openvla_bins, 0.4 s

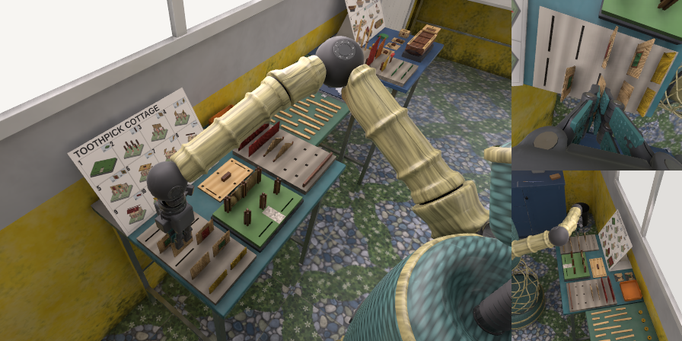R -201 182 890, -3 69 73, 79 46 -40, 3. Camera 890, 3 -69 -72

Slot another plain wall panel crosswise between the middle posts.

163 75 123 126 166 169 0
